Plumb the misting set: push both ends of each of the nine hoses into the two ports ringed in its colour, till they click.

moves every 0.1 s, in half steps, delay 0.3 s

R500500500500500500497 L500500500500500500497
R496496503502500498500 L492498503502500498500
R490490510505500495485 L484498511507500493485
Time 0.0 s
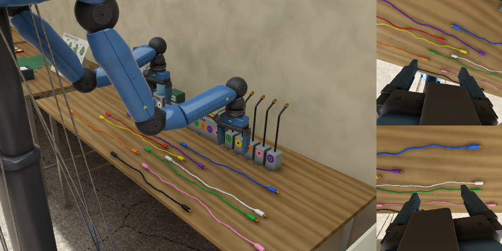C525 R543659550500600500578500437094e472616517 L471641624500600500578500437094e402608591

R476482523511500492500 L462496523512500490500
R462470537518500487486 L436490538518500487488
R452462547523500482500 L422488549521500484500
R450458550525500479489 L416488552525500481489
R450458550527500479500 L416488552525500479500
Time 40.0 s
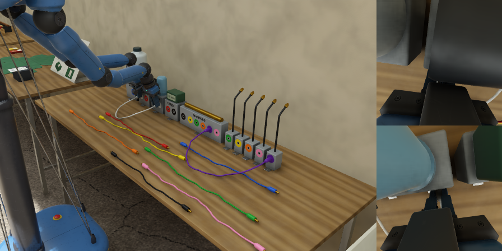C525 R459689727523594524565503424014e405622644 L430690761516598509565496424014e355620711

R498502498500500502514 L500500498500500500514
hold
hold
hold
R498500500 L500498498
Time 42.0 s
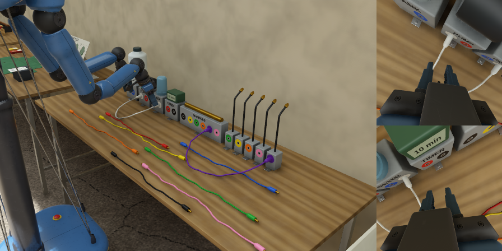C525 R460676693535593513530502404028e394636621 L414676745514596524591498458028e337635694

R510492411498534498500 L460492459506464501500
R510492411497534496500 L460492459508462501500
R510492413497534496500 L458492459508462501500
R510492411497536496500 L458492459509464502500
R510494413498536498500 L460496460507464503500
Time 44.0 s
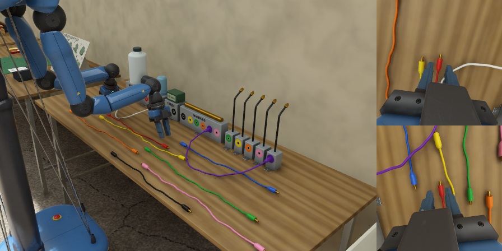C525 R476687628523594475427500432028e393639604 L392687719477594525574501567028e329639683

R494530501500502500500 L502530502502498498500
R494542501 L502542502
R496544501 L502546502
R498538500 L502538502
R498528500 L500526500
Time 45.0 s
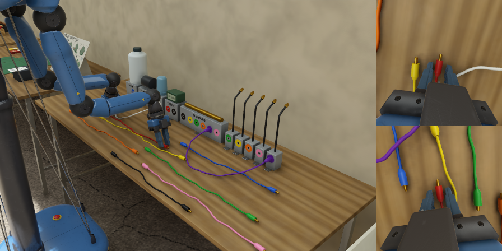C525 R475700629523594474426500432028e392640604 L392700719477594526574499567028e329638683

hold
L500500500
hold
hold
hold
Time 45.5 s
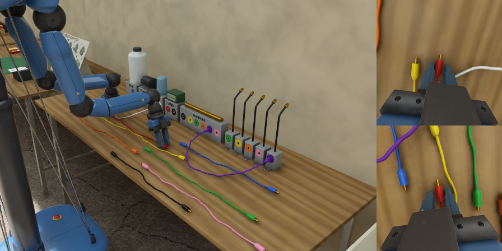C525 R475700629523594475426501432015e392640604 L393700719477594526574500567014e329638683

hold
R500484502498496500500 L500484500500506500500
R500464502498490498500 L502466500502514502500
R499442504498482498500 L504444497502524502500
R497428505498476498500 L506428497503530504500
R496422509497474496500 L506422497505534503500
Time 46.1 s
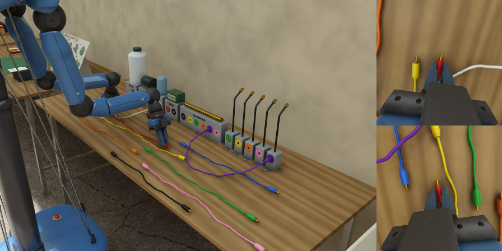C525 R475695629525594476430500428014e391640604 L393695719479594528579499561014e328639683

R494424513497472496500 L510422498505534503500
R491430528497470496500 L516430499505534503500
R484440546497470496500 L526440499504536501500
R477452565497468496500 L536452499504536501500
R472462582498466498500 L545462500502534502500
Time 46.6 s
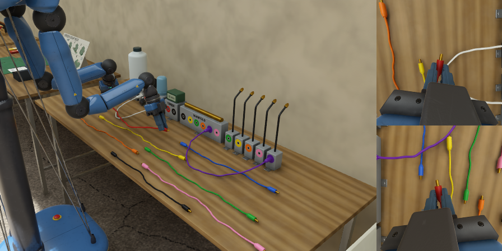C525 R474676633534592481449501414014e388640602 L396676718487592536593499536014e327639681

R468466591500466498500 L549466501502534502500
R468468593500466498500 L549468501504534499500
R468470593500464498500 L549470501504534499500
R470472591502464498500 L549472503502534500500
R475478586502466500500 L546478508500534500500
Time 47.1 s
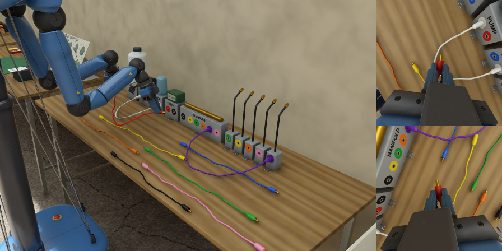C525 R465664658541591492483499402014e389640607 L409664719500591542600500500014e333637681

R481488583500466500500 L542486517500534498500
R489498575500464502500 L535496526500534498500
R496504570501464504500 L531504535498534500500
R503512562501464504500 L528512542496534503500
R508520555499464504500 L525520546494536503500
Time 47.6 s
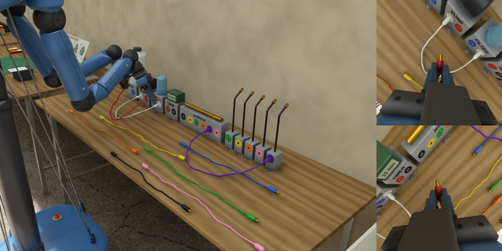C525 R459660679542591505513499401014e391638616 L420660722513590541595500470013e339635684

R512526553499466506500 L521526549494536501500
R514530554499466506500 L522530551496534501500
R516544554499466504500 L524544553496534503500
R518560554499468504500 L523560551497532505500
R519576547499474504500 L522574545496526503500
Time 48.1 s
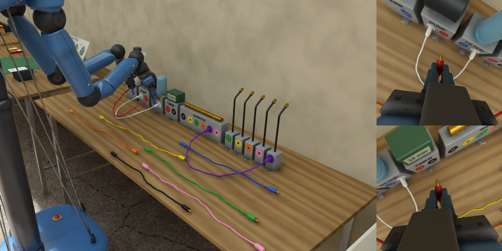C525 R462666695533593517546500411014e397635623 L427666735523592531580500440013e341634690

R517582538498480502500 L521582537498520502500
R515568524500488500500 L517568525500512500500
R510548512500494500500 L510548512500506500500
R505524505 L503524504
hold
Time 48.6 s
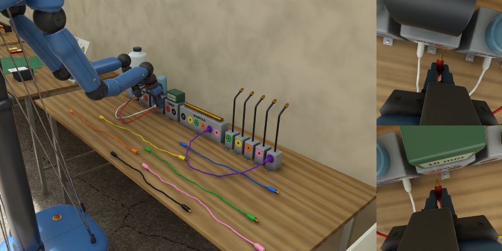C525 R467687707526594522565500424014e403630630 L433687747527594522565500424013e346630697

hold
hold
hold
hold
L502500500
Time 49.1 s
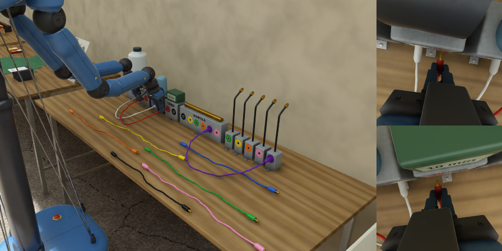C525 R467689708526594522565500424014e403630631 L433689747527594522564500423013e346630698

R502498498
L502498498
hold
L500498500
hold
R503500506 L503500504
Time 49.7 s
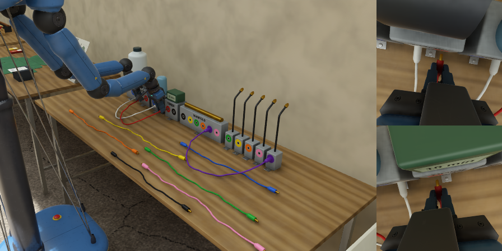C525 R467689707526594522565500424014e404630631 L434689747527594522564500423013e347629698

R508502513 L508500511498498500500
R515502516 L515500516
R519500517 L520500519500500500500
R522498518502502500500 L522498520
R527496524504500497500 L529496523503500495500
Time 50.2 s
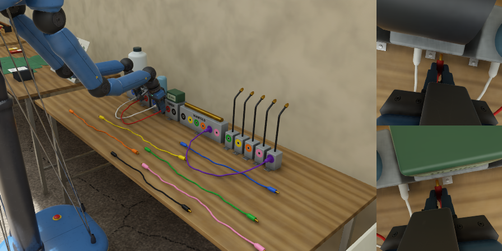C525 R469690710526594522565500424014e405628633 L436689750526594522565500424013e349628700

R534494528505500495500 L536496528505500493500
R541494535507500493500 L541494533507500493500
R541494535 L540494531
L540492531
hold
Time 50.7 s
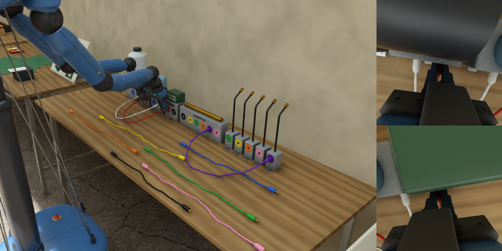C525 R472689712525595521565500424014e410623638 L437689751525595521565500424014e355623703

hold
R526496522 L529494523
R515498514507500495500 L519496515506500491500
R505498505504500497500 L507496505503500493500
R498500498 L500498498501500496500
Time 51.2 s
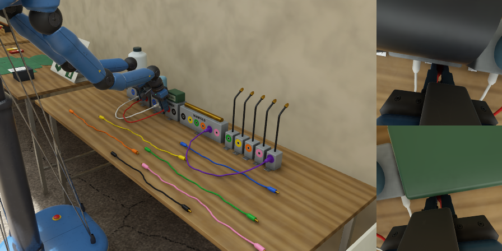C525 R472689712525594521565500424014e410623638 L437689751525595521565500424013e355623703

R496500499502500498500 L500498498
L500498498
hold
hold
R498500498500500500514 L500498498500500500514
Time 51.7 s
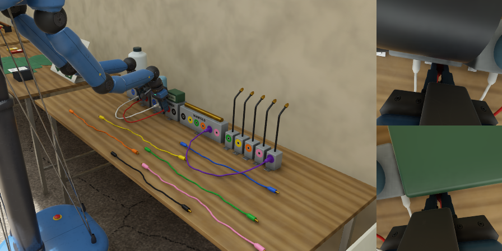C525 R472689712526594522565500424014e408626636 L437689751526594521565499424013e352626701

hold
hold
hold
hold
hold
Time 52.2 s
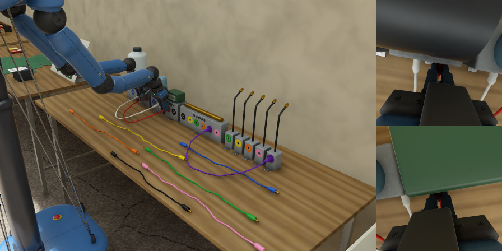C525 R471689711526594522565500424028e407626635 L437689751526594522565499424027e352626701

hold
hold
R493480495 L493478495
R489458486500502500500 L488458488502498500500
R497446464502512500500 L482448479502488500500
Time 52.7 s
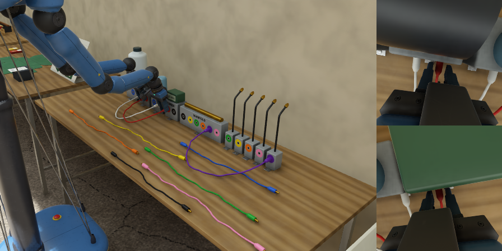C525 R471689711526594522565500424028e407626635 L437689751526594522565499424027e351626701

R510448443502522500500 L479450471502476500500
R522466433502530498500 L482464471502468498500
R532484431500534498500 L489482472502464498500
R536492430500534498500 L489492474502464500500
R536492430500534498500 L489494474502464500500
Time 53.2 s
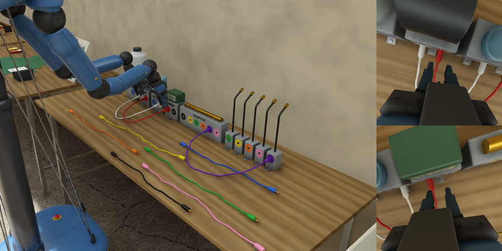C525 R472678700530593519553501415028e404631628 L433677745523593527576500435027e347630696

R536492428500534498500 L489492474502462500500
R534492429501534496500 L487490474502462500500
R532492429499534496500 L487490472502464500500
R534490431500534498500 L487492472502464500500
R536490428500534498500 L487492472504462499500
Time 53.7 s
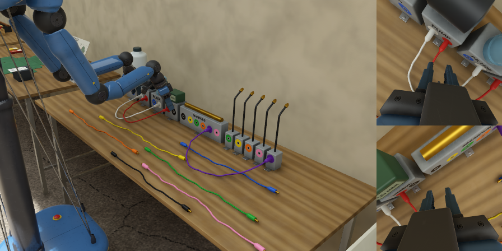C525 R483675678537593507519500402028e404633621 L429675737512593536595500469027e347631691

R534492429499534496500 L489490472504462499500
R532492429499534496500 L489490472502462500500
R532492429500534498500 L487492472502464502500
R532492429500536498500 L487494472502464502500
R533496433498536498500 L489496474500462500500
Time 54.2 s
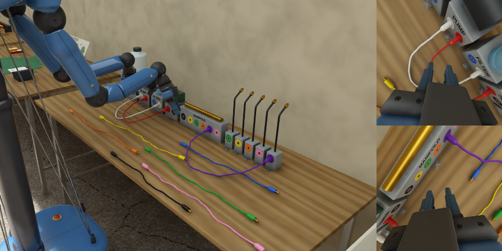C525 R492673661540592496490500401028e405634616 L426673730500592540600499502027e349630687

R531502437498534500500 L493504475498462500500
R532508443500534502500 L496512478498464500500
R531516448503536504500 L499520482496464499500
R530520452503536504500 L501524484493464497500
R530522454503536506500 L503526485493464497500
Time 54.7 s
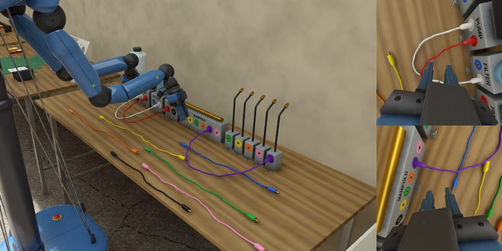C525 R502674641535592482454500411028e411632614 L424674722484592537592500539027e354627686

R527522458503534506500 L504526487495466497500
R521518468503528504500 L504522489495472497500
R514512477502520502500 L503514493495480497500
R508504488 L500506498498490498500
R501500496500502500500 L498502498
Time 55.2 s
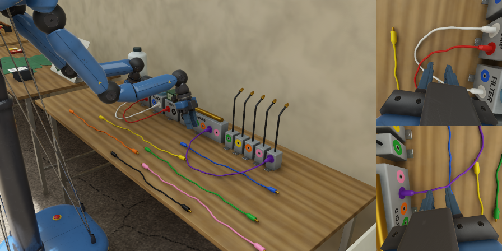C525 R509680630524594475429500429028e421628614 L425681719477594526576500566027e360624687

hold
hold
B500499500
B500496500
B500490500
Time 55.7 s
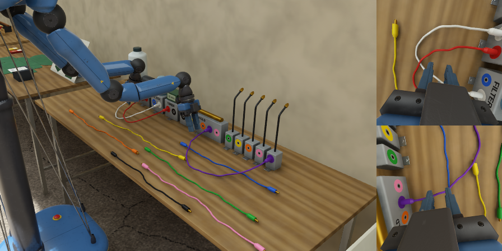C525 R510680629524594475427500431028e422627614 L425681718477594525574501567027e360623688

B500484500
B500477500
B500471500
B500465500
B500460499
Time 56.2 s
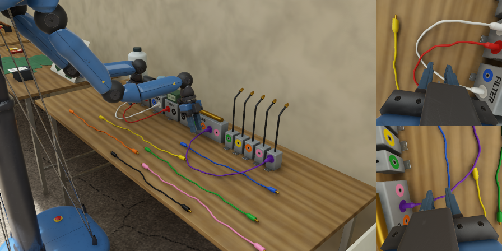C525 R514680625524594475428500431028e426627609 L429681714477594525574501567027e364623683

B500455499
B500452500
B500448500
B500445500
B501443500
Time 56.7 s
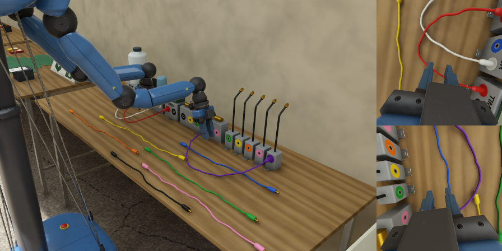C525 R531680605524594475427500431028e441627591 L446681693477594525574501567027e379623665

B501442500
B500442499
B500442499
B500443500
B500445500
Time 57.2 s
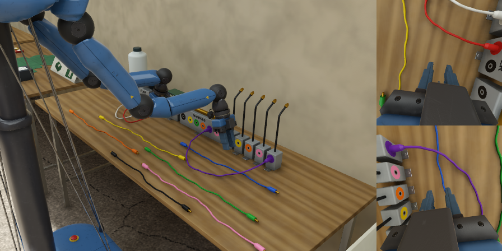C525 R552680580523594475427500431028e462627567 L467681669477594525574501567027e400623641

B500448500
B500451499
B500455500
B500459500
B500464500
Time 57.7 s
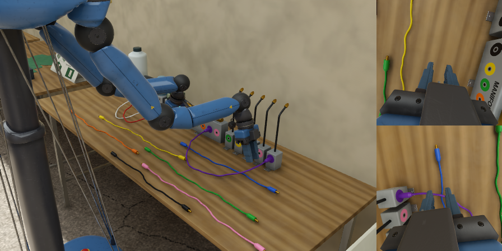C525 R571680557523594475427500431028e481627544 L486681646477594525574501567027e420623618

B500470499
B500476500
B500482500
B500489500
hold
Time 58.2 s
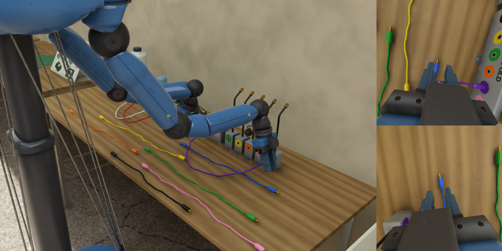C525 R581680544523594475427500431028e493627529 L497681633477594525574501567027e432623604

hold
hold
hold
hold
hold
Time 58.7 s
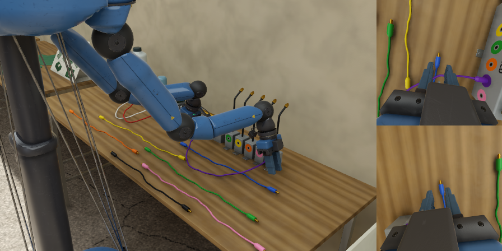C525 R583680543523594475427500431028e495627527 L498681632477594525574501567027e434623602

hold
hold
hold
R498514500 L498514500
R498532500 L498530500500498500500
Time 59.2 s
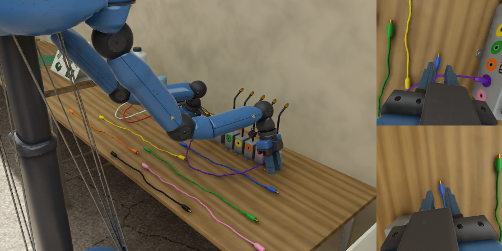C525 R583680542523594475427500431028e495627527 L498681632477594525574501567027e434623602

R496550501 L498546500
R496560501 L500554500500496500500
R496558499 L498554500
R498550500 L498548500
R498538500 L498538498502500498500
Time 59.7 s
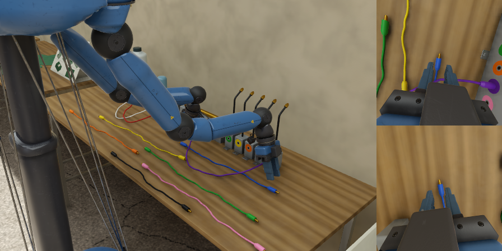C525 R582692543523594475427500432028e495627527 L498692632476594524573501569027e435622602

R498526500 L500526498
R500512500 L500512500
R500502500 L500502500
hold
R498500500500500500472 L500500500500500500472
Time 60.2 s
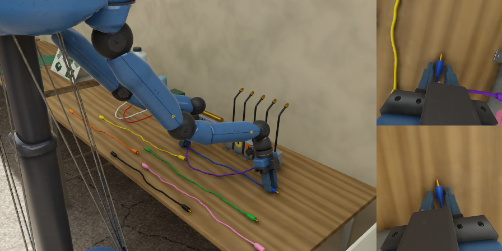C525 R582700543523594475427500431028e496626528 L498700632477594525573500569027e437621602

hold
hold
hold
hold
hold
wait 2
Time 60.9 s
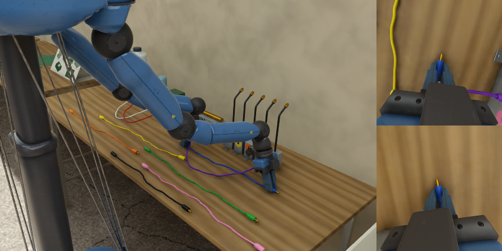C525 R582700543523594475427500431014e496626528 L498700632476594525573500569014e437621602

R493488493500498500500 L495488495500506500500
R483476487500494500500 L488476490500516500500
R472462479500490498500 L480464481500526502500
R465452474498488498500 L473452476502532502500
R460448473498488498500 L473446472502536502500
R460446471498488498500 L473448472502536502500
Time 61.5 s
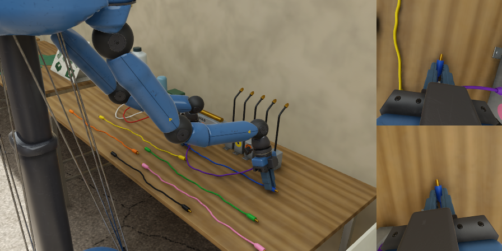C525 R578694539526594476431500427014e490630525 L495694629480594528582500557013e430626600

R462448470498486498500 L475448474502536502500
R462448472498486498500 L475448476503536504500
R462448472498488498500 L475448474503536504500
R462448472498488498500 L473450472502536502500
R462448470498486498500 L473450472502536500500
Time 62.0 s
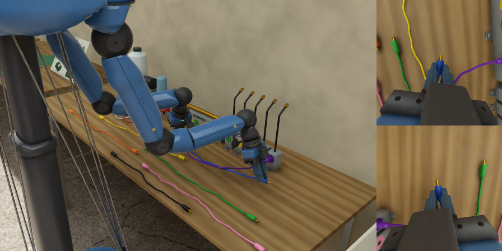C525 R568681532530593478440500420014e476637518 L489681622490593535596500529013e415634594

R462452472498488498500 L475450474502534502500
R470462479500492500500 L482460479502528502500
R481474485500494500500 L490474488502520500500
R493486493 L495488495500510500500
hold
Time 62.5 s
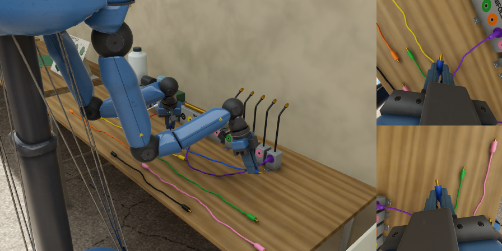C525 R558667525534592481450500414014e466640514 L482667615501592539600500497013e405638591

L500500500
R500500500
hold
hold
hold
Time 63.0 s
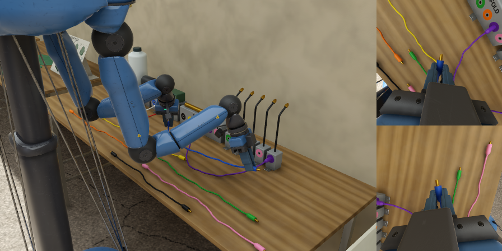C525 R557666524534592481451500413014e465640513 L481666614503592539600500492013e404638591

R498500498 L498500500
hold
hold
hold
L500498500 B500502500
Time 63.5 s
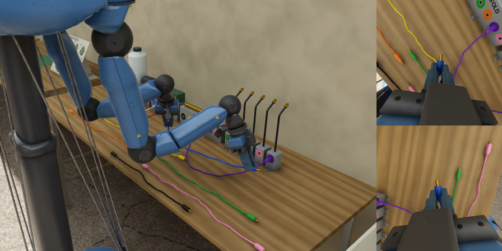C525 R556666524534592481451500413014e465640513 L481666614503592539600500493013e404638591

B500507500
B500515500
B500523500
B500530500
B500537500
B500543501
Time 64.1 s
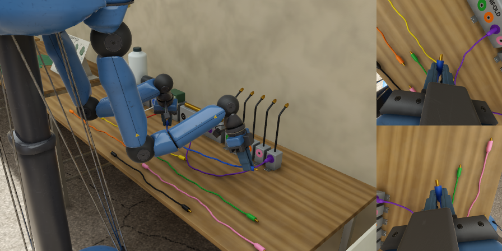C525 R552666529534592481451500413014e461640518 L477666619503592539600500493013e400638596

R498498502 B500549501
B500553500
B500557500
B500560501
B500562501
